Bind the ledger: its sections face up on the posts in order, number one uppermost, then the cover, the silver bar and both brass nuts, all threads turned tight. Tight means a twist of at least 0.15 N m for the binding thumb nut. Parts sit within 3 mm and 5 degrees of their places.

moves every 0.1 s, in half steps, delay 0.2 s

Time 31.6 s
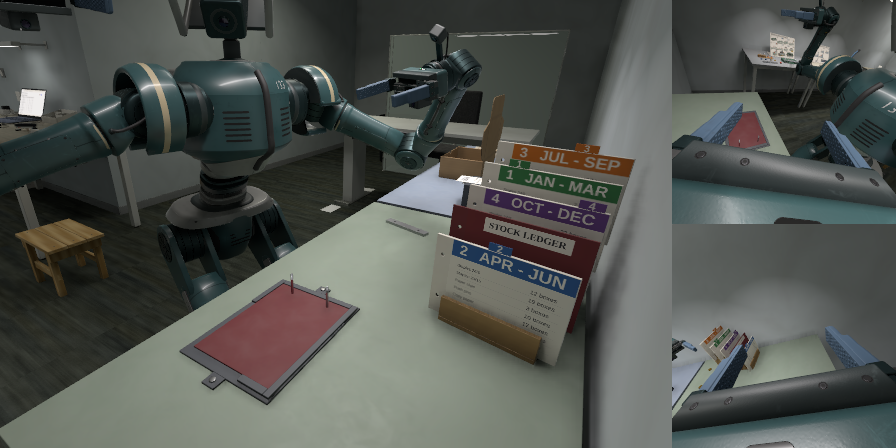C524 R419485371582517446445502417110e352545384 L517515434414523455453496588110e553556510

hold
R511504497502492501486 L509500505500496508488
R524510494506482502472 L520500510499494518477
R542520491510470501500 L536500514497488532500
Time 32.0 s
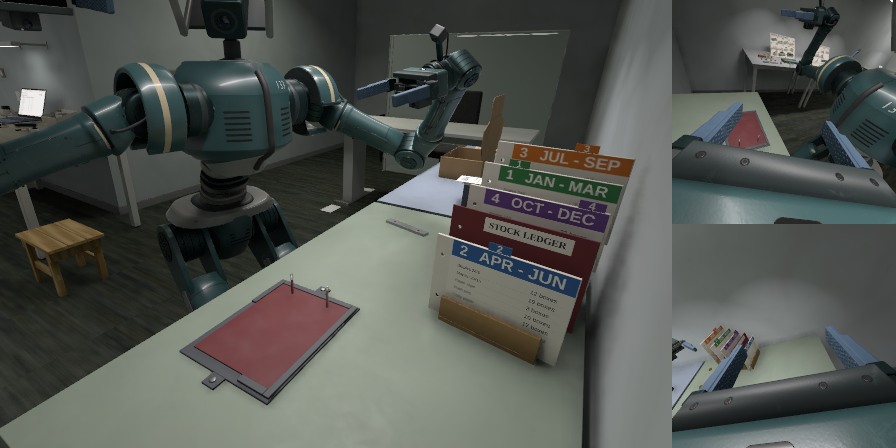C524 R420486371583518448447502415106e352546384 L517515435414521454452495588110e553557511

R556528486515458500469 L547498519496482545474
R566534485516452500500 L553494520497476551500
R572538486516450500470 L555492517496474553479
R573544491519450499500 L555488511496470553500
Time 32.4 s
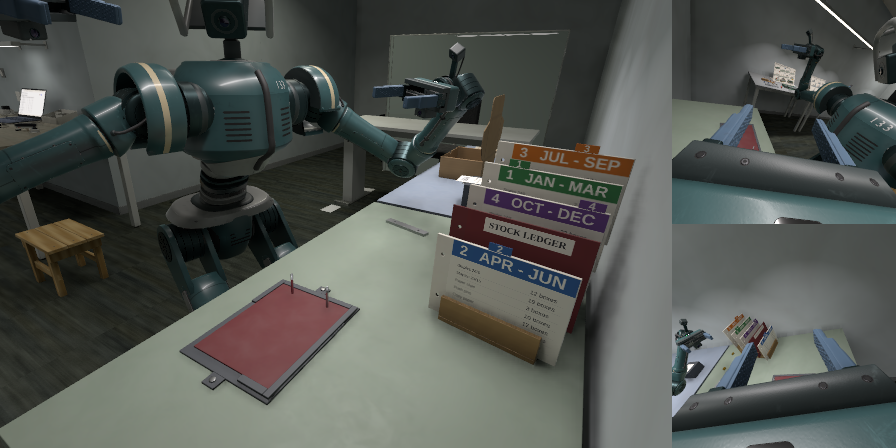C524 R432491368594523476473512404070e353549384 L527515438418495442444481581075e548566521

R572552493519450497472 L554486506497468551483
R571558496522450496500 L553484502498464547500
R568564502524452496500 L553486496496460545482
R561568506523456498500 L548490492497458541500
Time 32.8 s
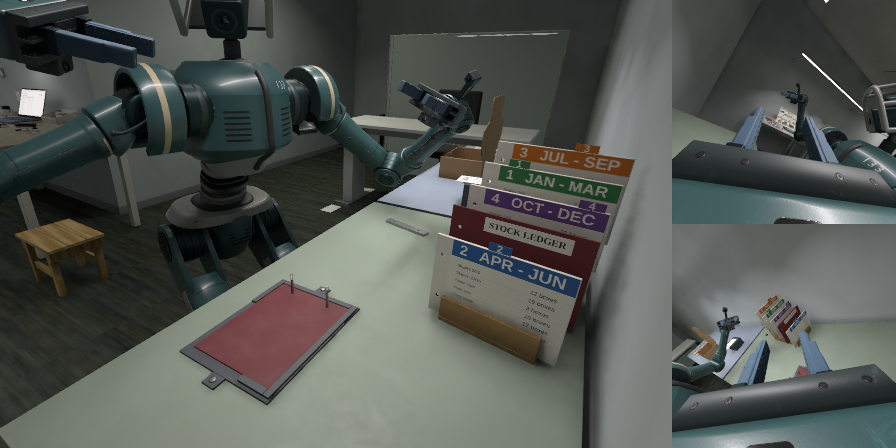C524 R446501367597522512506525403038e353549384 L537512440438469428438463569050e541574530

R555572511523460500500 L544494489498458539492
R549578511524464502500 L543504487497456534500
R545584510525466507500e545516473 L540516484498452531500
R547590511526466511500e570546471 L534530480501452525500
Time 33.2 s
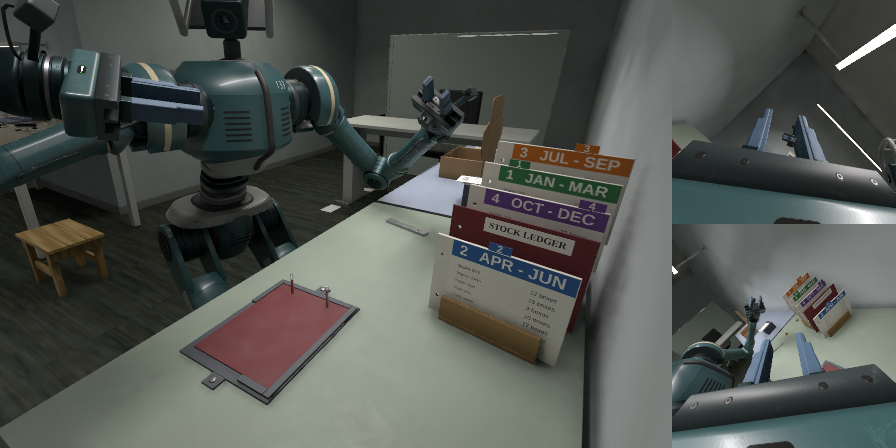C524 R460518369586515549538544419033e357545379 L548511437481453414432443546033e532580540

R549596509527464516500 L528542481503452519500
R550600507526464519500 L522556479507452512500
R550600507525464523500 L516568477514452504500
R546596506524466525500 L511578476522452494500
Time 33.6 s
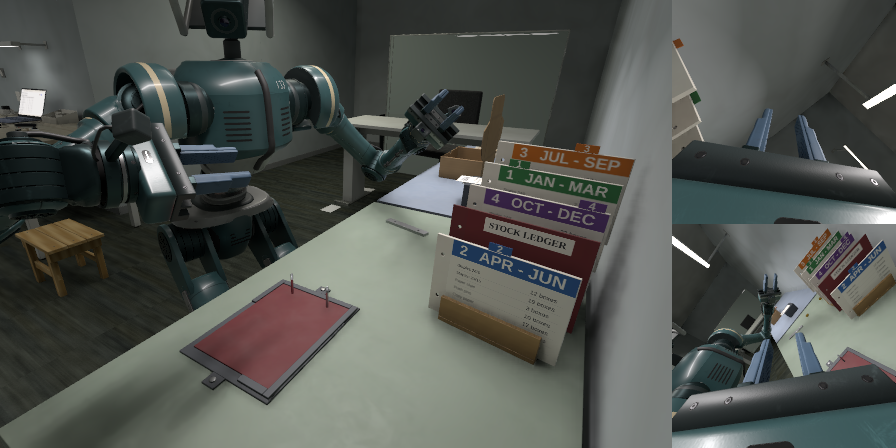C524 R470538370568510572552563442033e375556373 L554520433519455413429432520033e536572550

R540590505522468525500 L505588474533454486500
R530570504517474521500 L497588472540460482500
R520548503510484515500 L493586473543464478500
R508524500504492507500 L490582475544466475500
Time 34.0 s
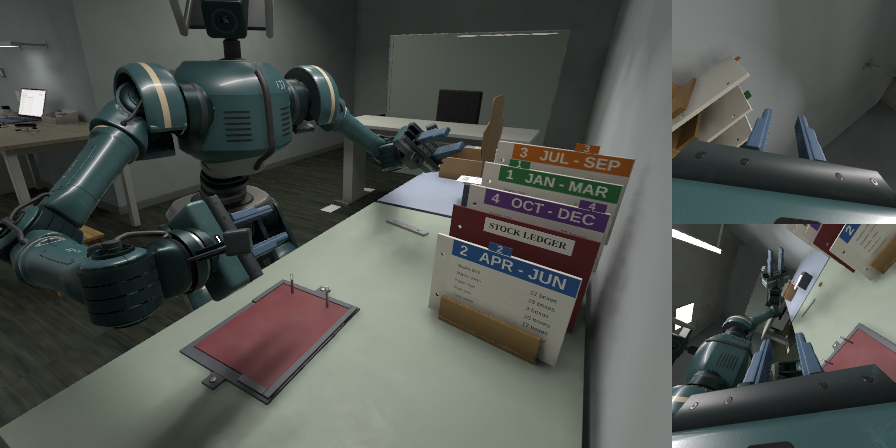C524 R478556371549507587551578464033e391561371 L555536428543469415424437485033e541566549

R502508499 L488578476544468475500
L487570478544472475500
R500500500 L489562480544476477500
L492552485536480481500
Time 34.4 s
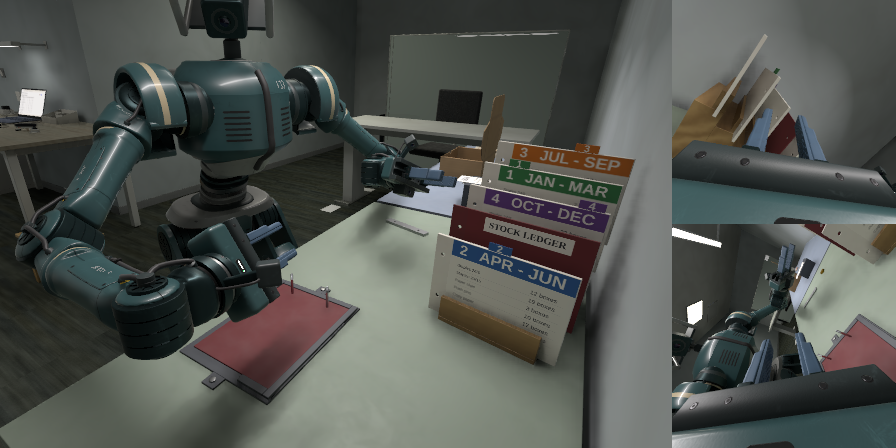C524 R480560372544507590549582470033e399562371 L553553423559486421423462449033e541571539

L492540490529482483500
L493532494524486488500
L493526494519490491500
L495518497515492492500
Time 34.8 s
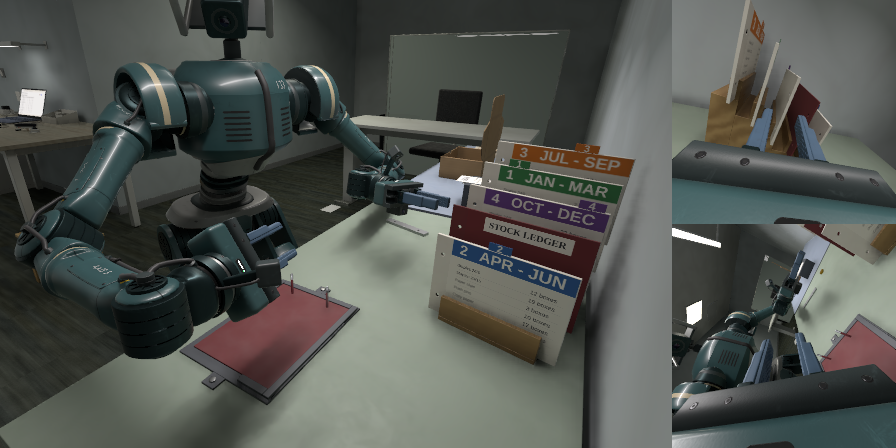C524 R480560372544507590549582470033e399562371 L551564420569497428428489431033e539576530

L497512497510494494500
hold
L500502500
L500500500500500500500
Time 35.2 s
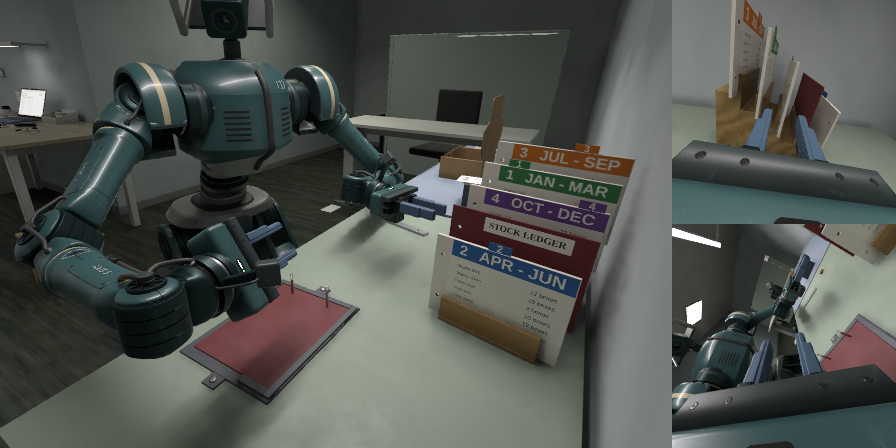C524 R480560372544507589549582470033e399562371 L550568419573500432432500427033e538578525

hold
L501500498500500500497
L509500490
L518500478
L531500463502502501500
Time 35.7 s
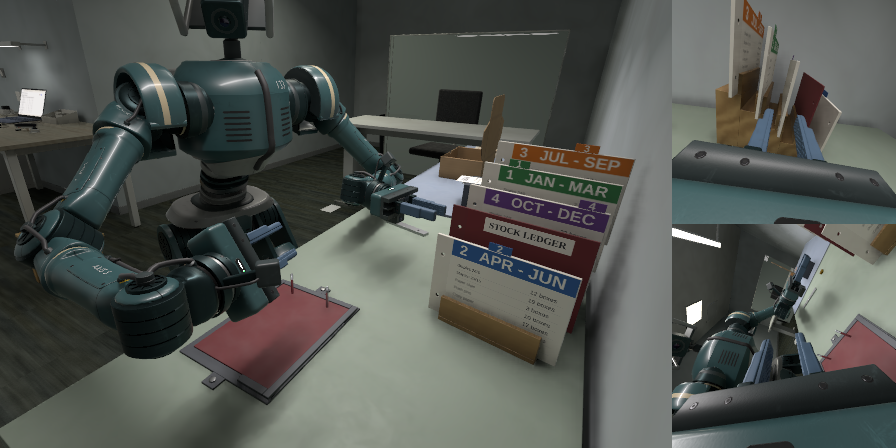C524 R480560372544507589549582470033e399562371 L550568419573500432432500427030e538578525

L542500451502502501496
L544500452
L540500459
L531500471
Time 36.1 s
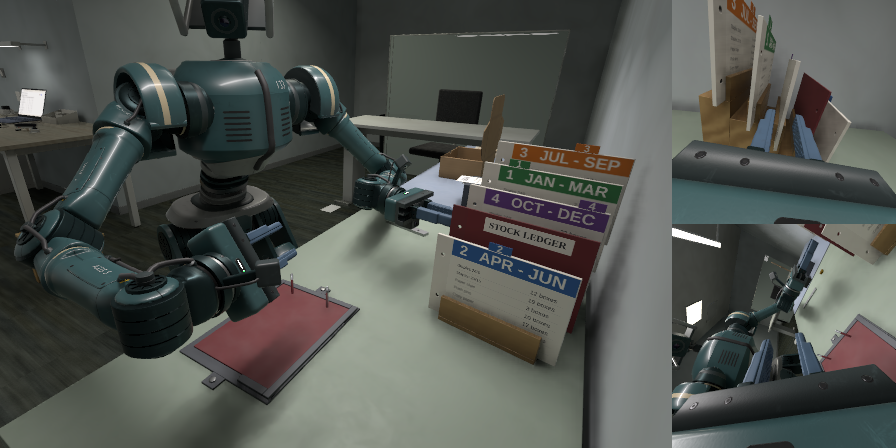C524 R480560372544507589549582469033e399562371 L558568410573500431431500427026e539577520

L522500479
L513498489
hold
L500502500
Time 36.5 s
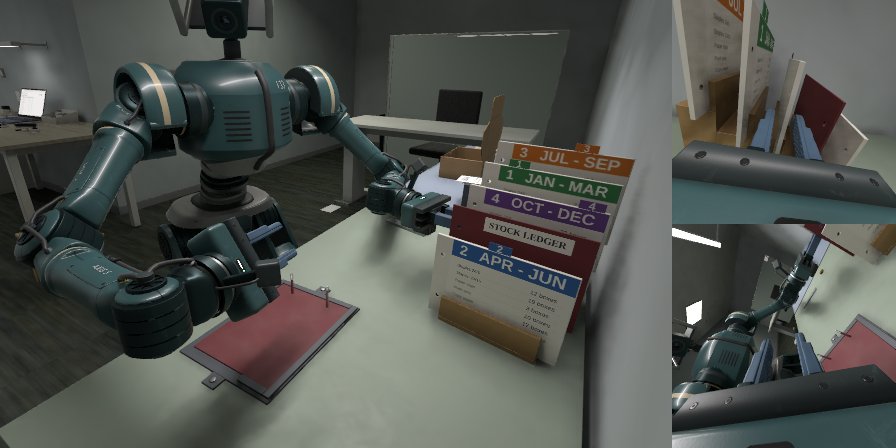C524 R480560372544507589549582470033e399562371 L564568404573500431431500427026e541575514

L500502500500500500474
hold
hold
hold
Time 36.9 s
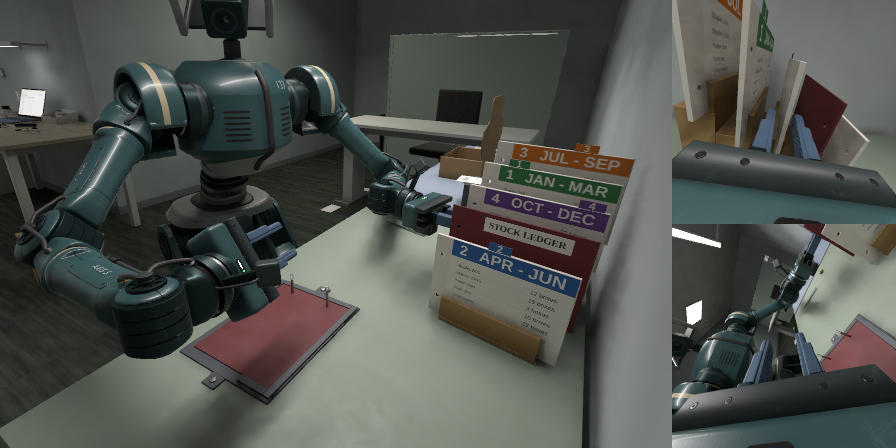C524 R480560372544507589549582470033e399562371 L564568404573501431431500427015e541575514

hold
hold
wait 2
L495486503
L489470510
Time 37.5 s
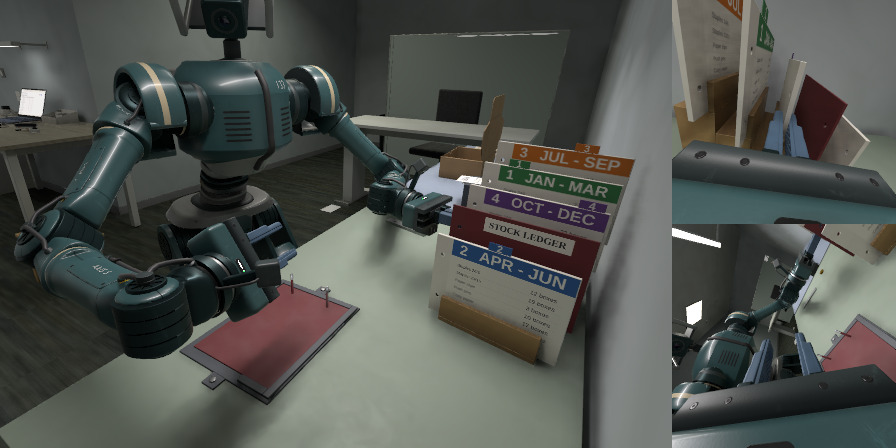C524 R480560372544507589549582470033e399562371 L564568404573500431431500427005e541575514

L483446518
L474430526
L466422532494502498500
L465422536490504499500e519480515
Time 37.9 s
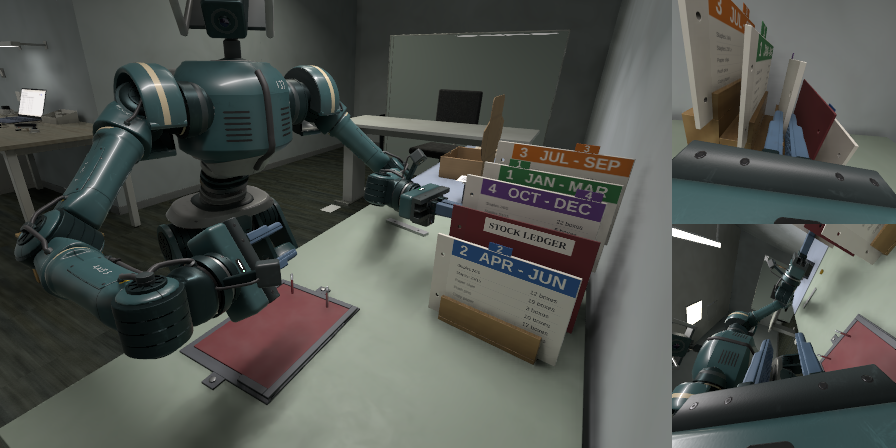C524 R480560372544507590549582470033e399562371 L562562406573501431431500427005e542574515

L470418533481510501500e518478519
L473414524474516503500
L470424511474522505500
L465440501475526510500
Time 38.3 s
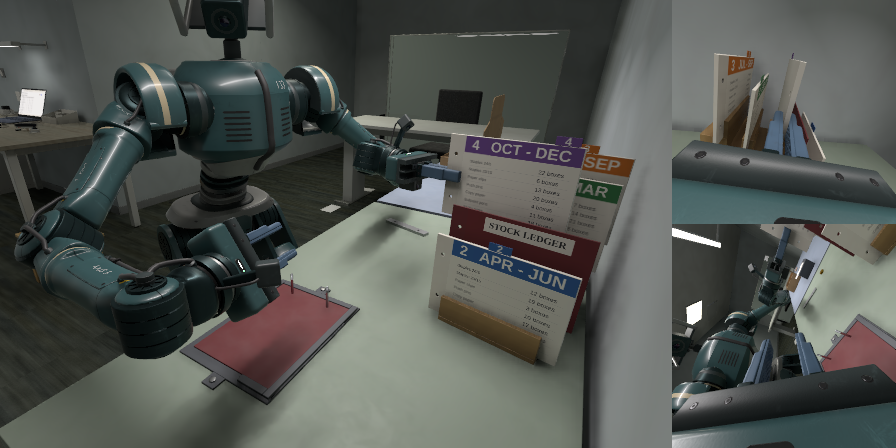C524 R480560372544507590549582470033e399562371 L555545414570497429428494430005e545570518

L459468491478530513500
L454494486481532516500
L451518483489534518500
L450532485493536519500
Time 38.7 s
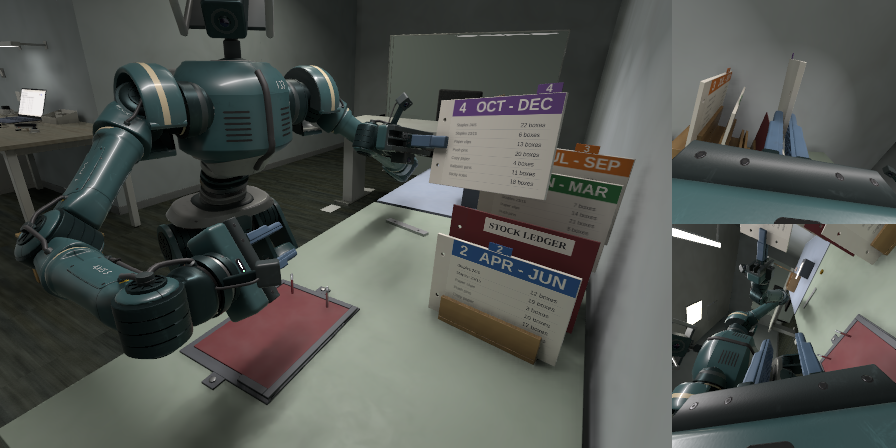C524 R480560372544507589549582470033e399562371 L548532414556487418418477448005e547568521

L451542489497536520500
L452544493498534522500
L453544498498534522500
L454544502501534521500
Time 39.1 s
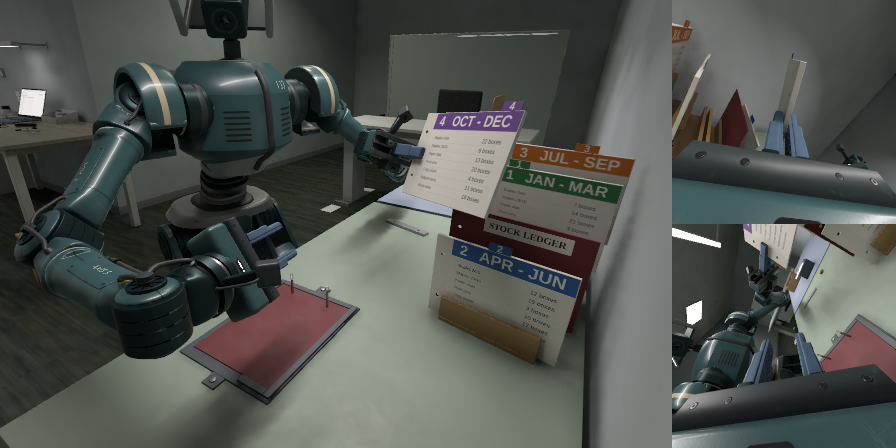C524 R480560372544507589549582470033e399562371 L535539411531490405412460476005e545570529

L453540506503534521500
L452538508503534521500
L456538511503534521500
L457536513503534521500
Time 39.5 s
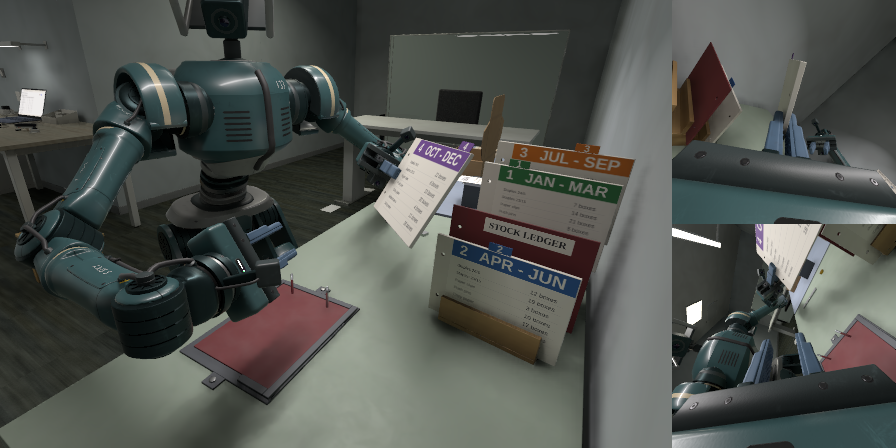C524 R480560372544507589549582470033e399562371 L526548411510493401415447495005e544569534

L456534517504534522500
L455532521504534522500
L459528522504532522500
L461526523504530522500
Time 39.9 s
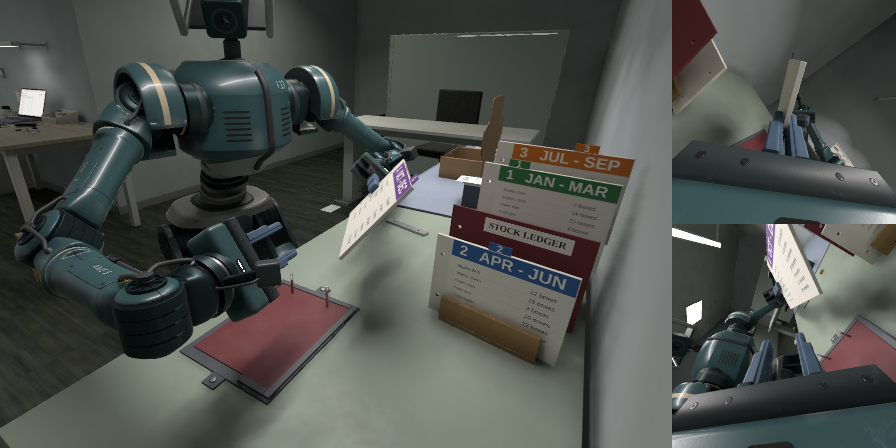C524 R480560372544507589549582470033e399562371 L515557415482496402429432516005e545565541

L465524524503528519500
L471520521504524518500
L479512515503516511500
L487506509500508506500
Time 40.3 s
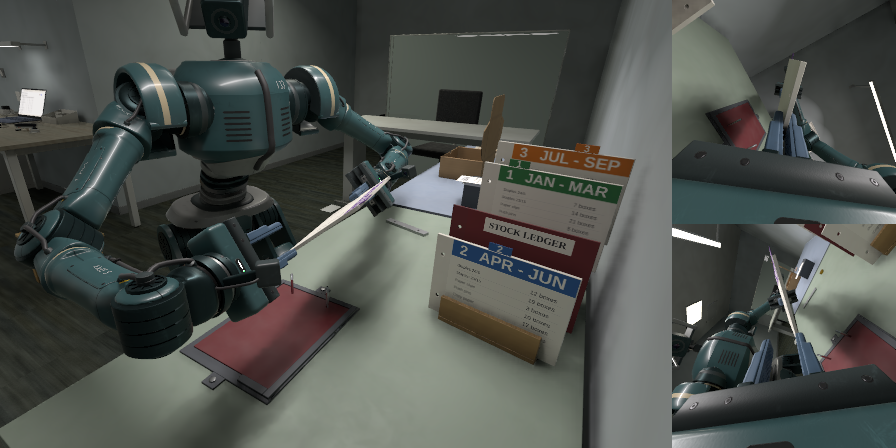C524 R480560372544507589549582470033e399562371 L508562419463495407443422527005e546562543

L495502503499504504500
hold
hold
hold
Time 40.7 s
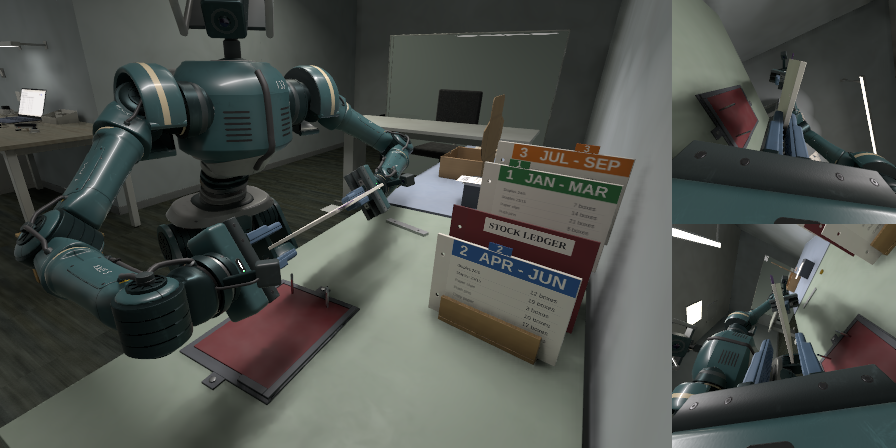C524 R480560372544507589549582470033e399562371 L505564422456494410451418530005e547561543

R505502514500500500497
R513504528499500502495
R520504543
R524506550
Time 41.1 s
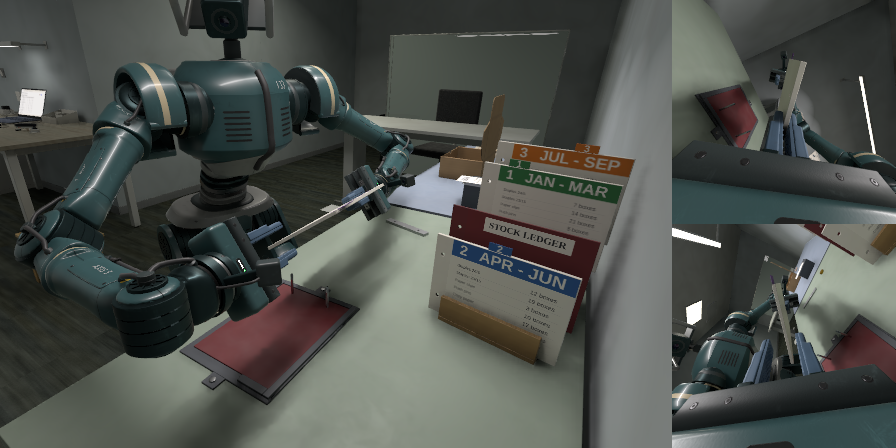C524 R481560374544507590549582470028e398563372 L505564421456494411451418530005e547561543

R524506548
R522504543
R516502533
R510502523
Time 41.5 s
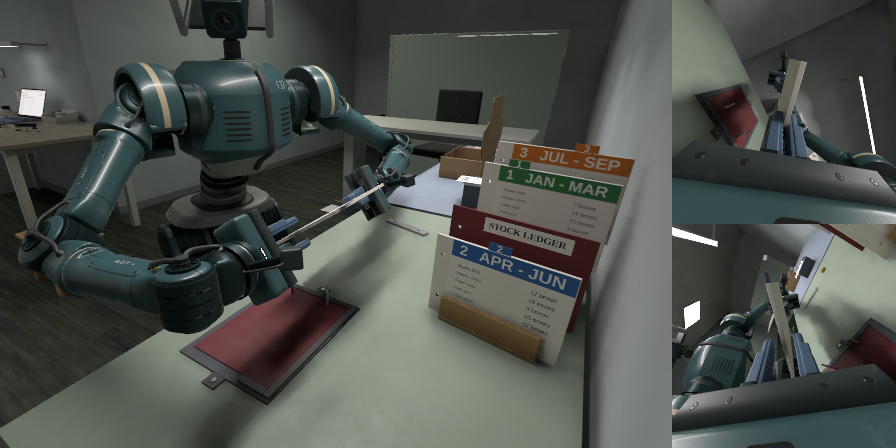C524 R485561383544507590549582469028e398566373 L505564421456494410451418530005e547561543

R505502512
hold
hold
R500500500499500502472
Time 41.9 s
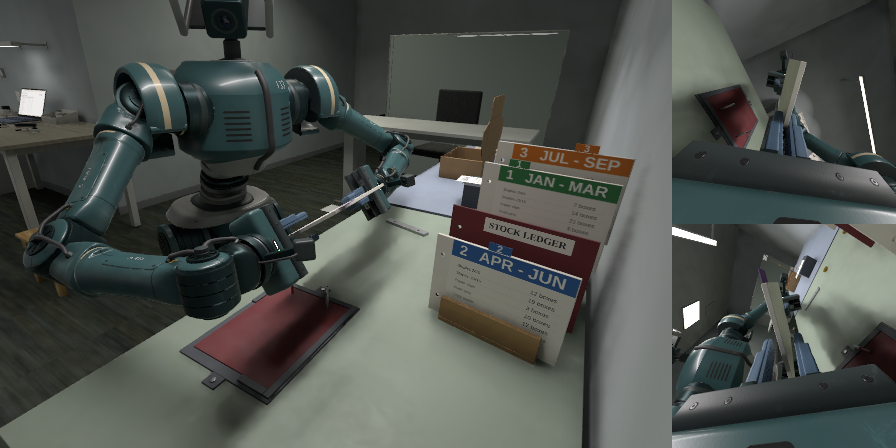C524 R487562388544507590549582469028e398567374 L505564421456494410451418530005e547561543

hold
hold
hold
hold
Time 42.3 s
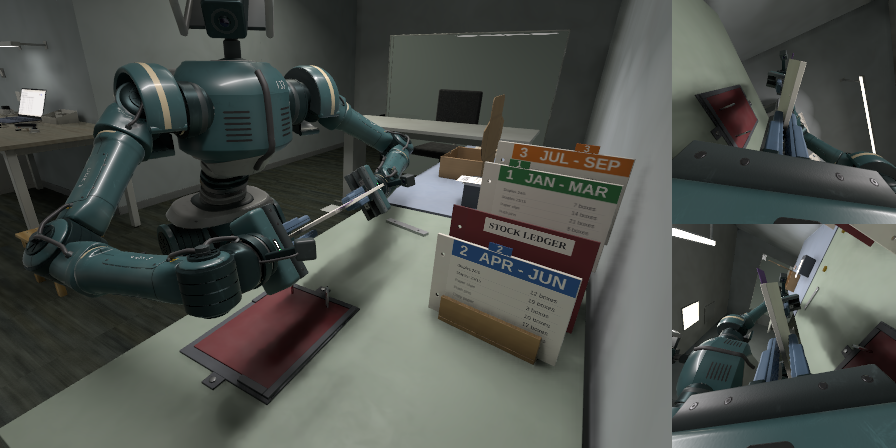C524 R487562388544508590548582469006e398567374 L505564421456494410451418530005e547561543

hold
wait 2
L499500502500500500519
hold
L500500500
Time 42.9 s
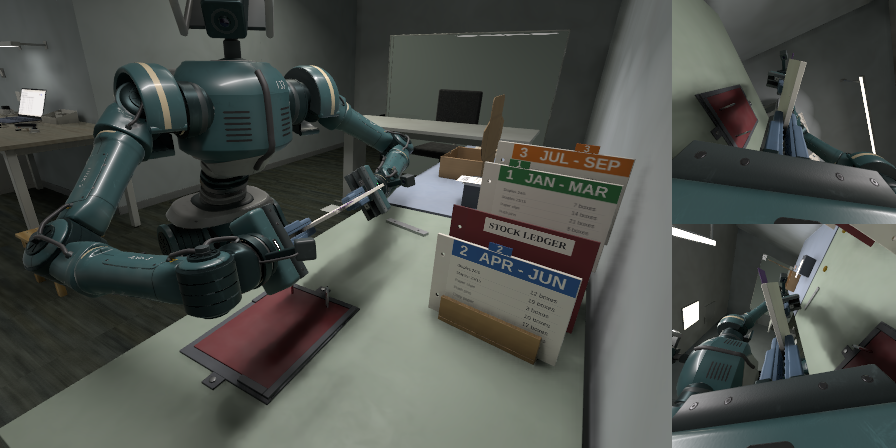C524 R487562388544508590548582469005e398567374 L505564421456494410451418530005e547561543

hold
R500498500501500498500 L503500505498500499507
L508502517
R497500495503500503500 L519504530501498498500
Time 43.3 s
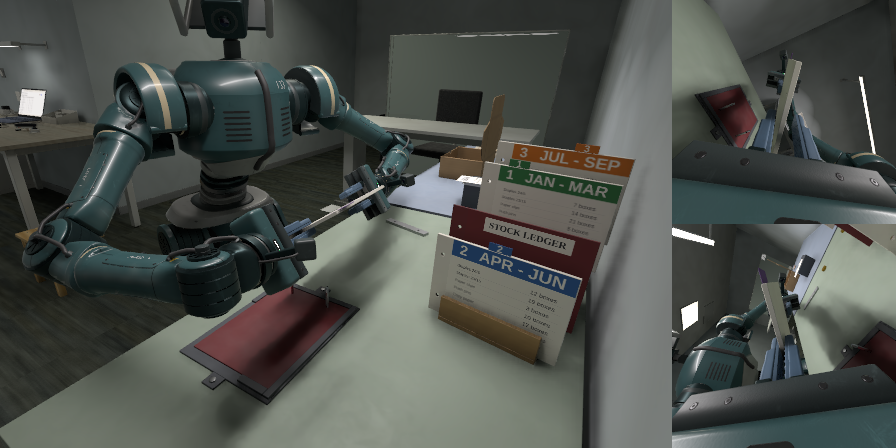C524 R487562388544508589548582469005e398567374 L505564422456494410451418530024e547560543

R492504485506498510500 L534506542503494497500
R481512470509498521500 L554514539505486491500
R465518451513498535500 L572520524505476483500
R451524435518502542500 L580518503507466475500
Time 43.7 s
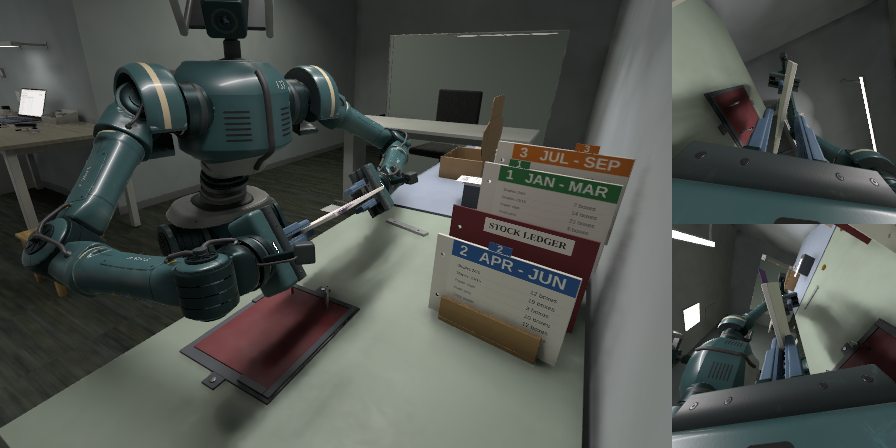C524 R487562387543508590545584470005e398566374 L509564428458495410449419529031e546558550

R440530424519510544500 L578514486510460470500
R434534422518516542500 L572506478511458468500
R434538428517520536500 L567496475511456468500
R447540444514518526500 L562488479511456468500e498526477
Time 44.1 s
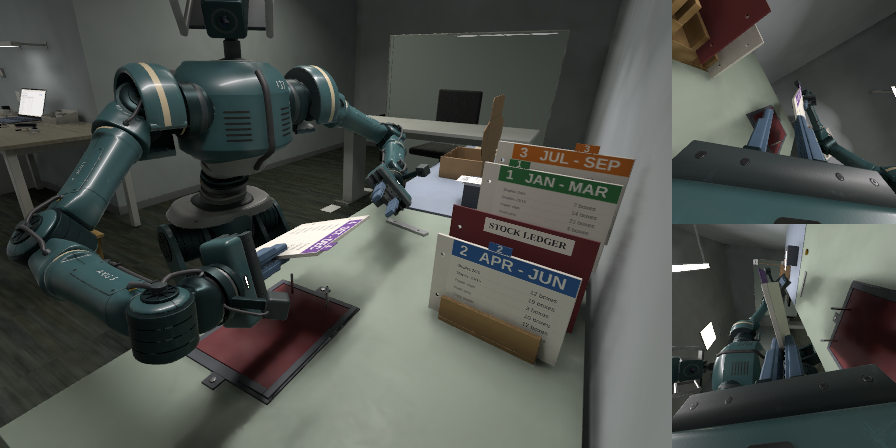C524 R477568373543510590518596480005e395562371 L525568429480506402431428510031e543555557

R466538464510514515500 L558480485511458468500
R484532483 L560478491511458468500
R495524495502502501500 L565476499509458465500
R501514498 L567472504509458465500
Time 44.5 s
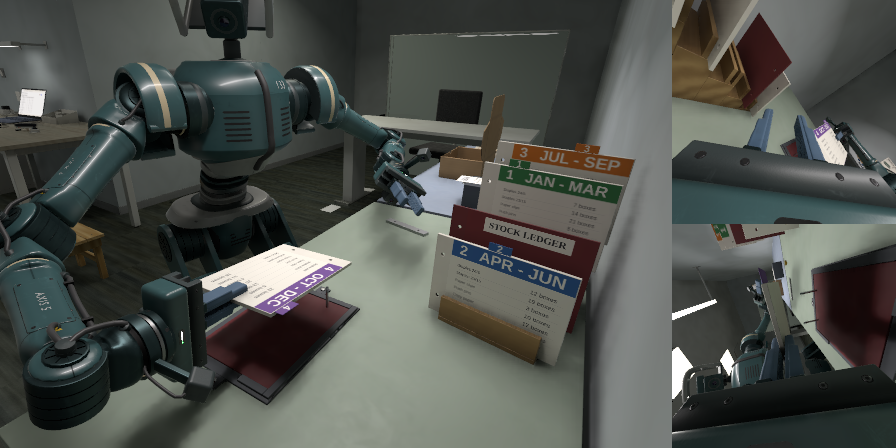C524 R465576361552511585495599490005e389560371 L539566425514514402417448481031e543560552

R502506501502500501500 L572470509509460465500
L576468516510460463500
L577468521508462463500
R500498500 L568470523506468469500
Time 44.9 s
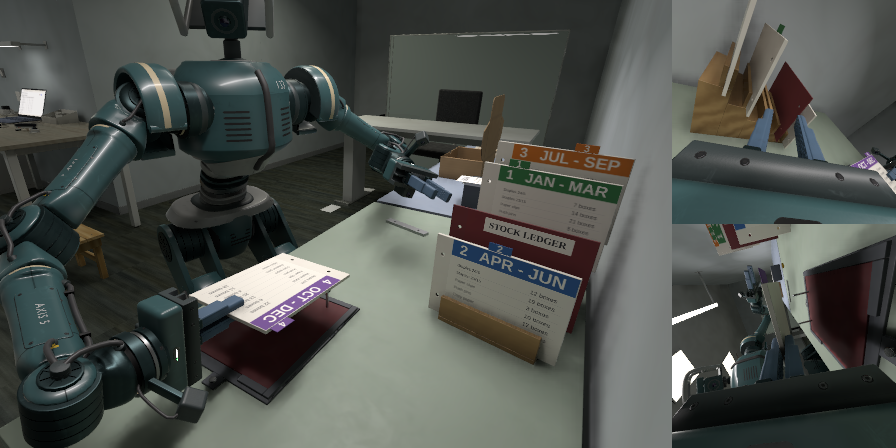C524 R465580360553511584494599491005e390561371 L554560425546513412417473452031e545563546

L556474521505474474500
L541480517505480481500
L525488509503488488500
L512494503502494494500
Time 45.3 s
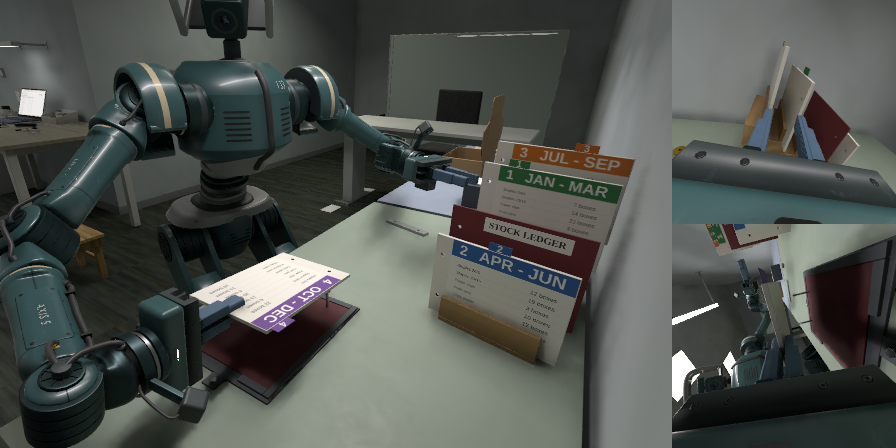C524 R465580360553511584494599491005e390561371 L569553430568503427427496432031e545564542

hold
hold
L500500500
hold
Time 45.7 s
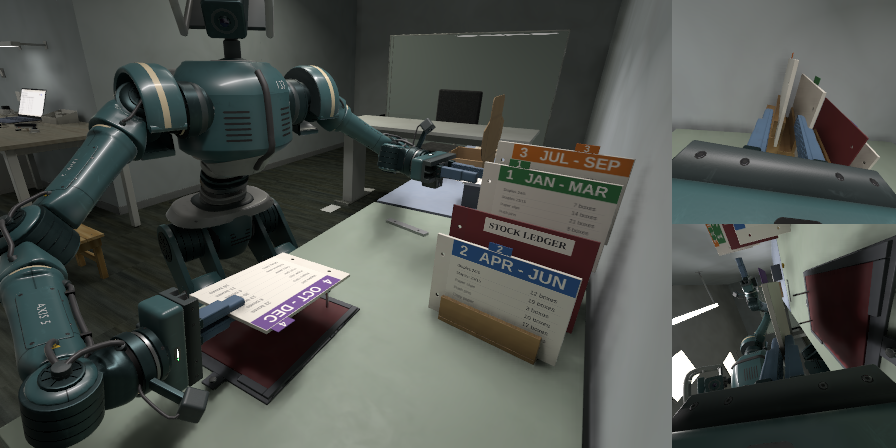C524 R465580360553511584494599491005e390561371 L572552431573501431431501427031e546564541

R499504502
R497514505500500500500
R496522507
R496522507
R497518505
R499508504500500500500
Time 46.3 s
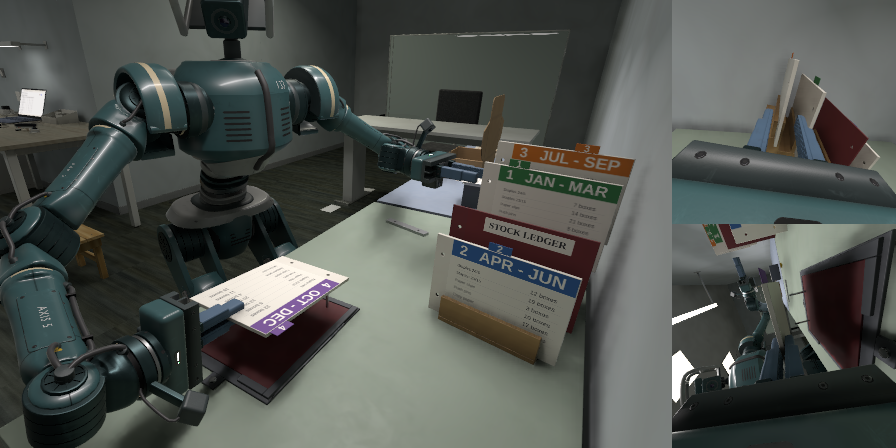C524 R464582361553511584494599491005e389562372 L572552431573501431431501427031e546564541

hold
R500498500
hold
L505500495500500500497
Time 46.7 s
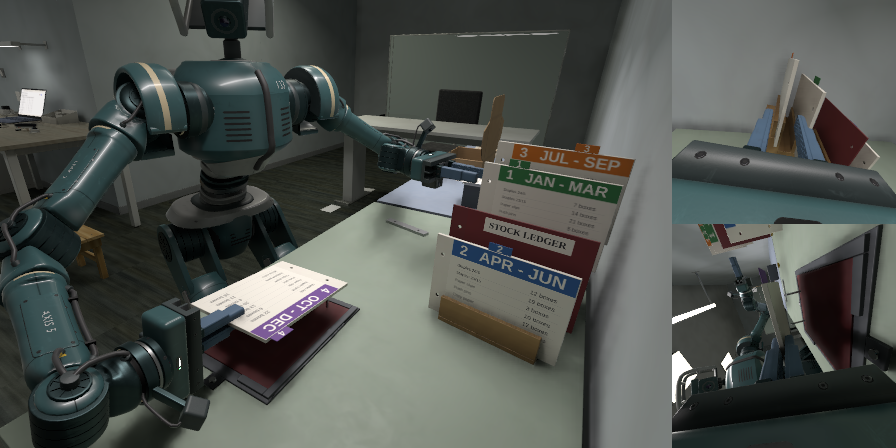C524 R464585362553512584493599490005e389563372 L572552431573501431431501427031e546564541

R500500500 L517500484
R500504500 L528500474
R498506499502500501500 L534500466
R498508499 L534498468
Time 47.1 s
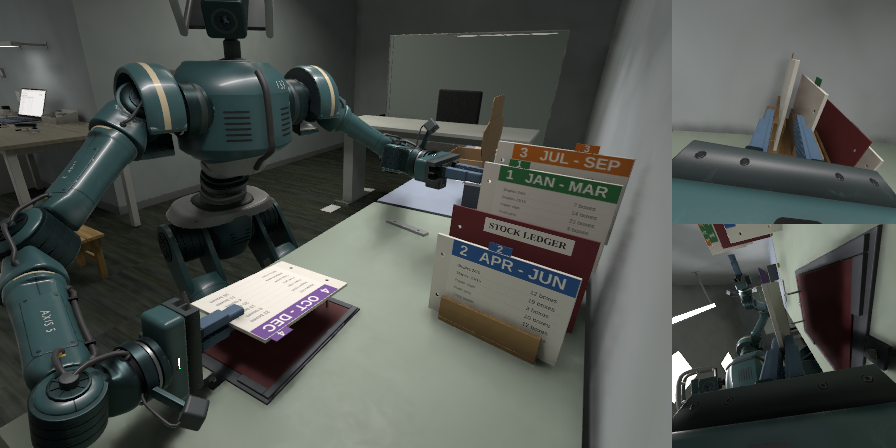C524 R464585361553512584494599490005e389563372 L575552429573501431431501427028e546564540

R500508500 L526500474
R502510501500500500500 L516500486498500499472
R502512501498500501500
R500514500495500503500 L500500500500500500500
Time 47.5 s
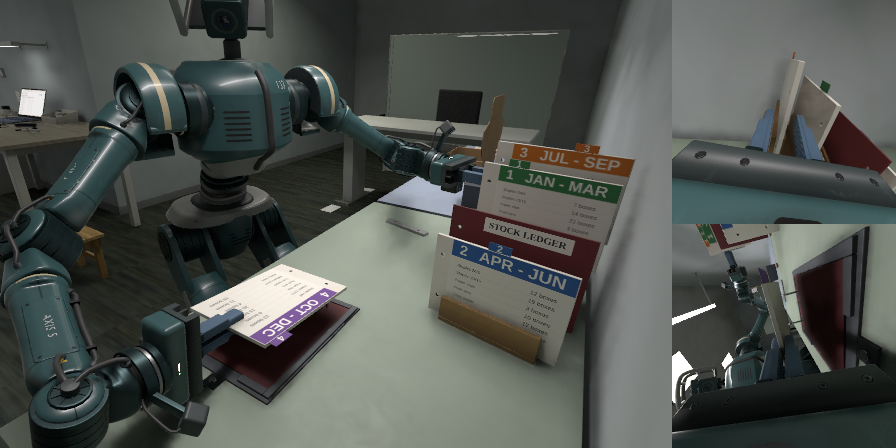C524 R464587361553511584493599491005e389563373 L581552423573501431431501427028e547565534

R499512502495500503500
R499510502495502503500
R499510502495500503500
R502510501495500503500
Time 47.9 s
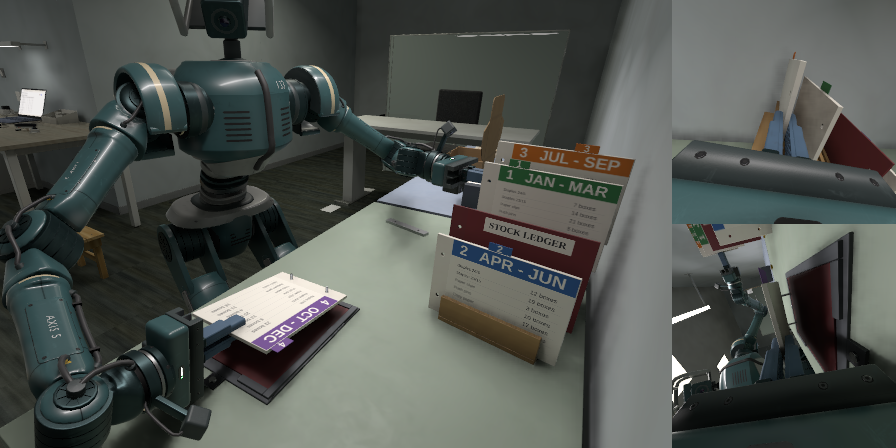C524 R464590362553516584491599487005e390563373 L581552422573500431431501427005e547565533

R502508501497500503500
R500504500498500501500
hold
hold
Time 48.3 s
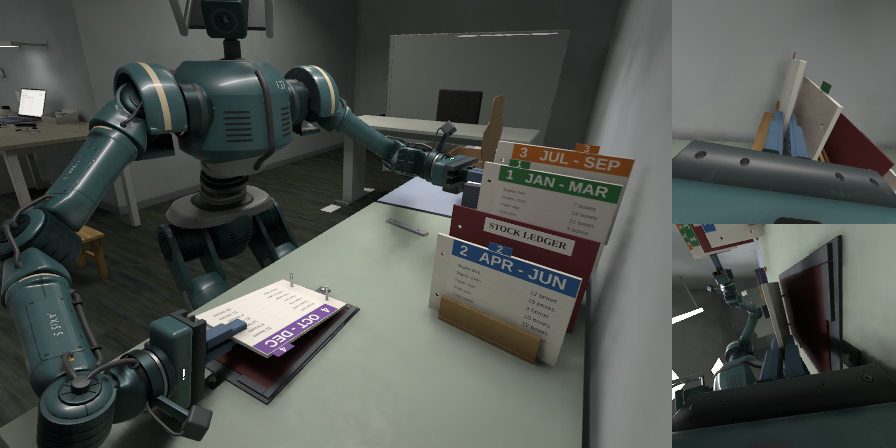C524 R464592362552520583488598484005e389563373 L581552422573500431431501427005e547565533

R500500500500500500514 L497486503
R500500500500500500523 L492468508
R500500500499500502500 L481444518
R498502499497500503524 L472430526
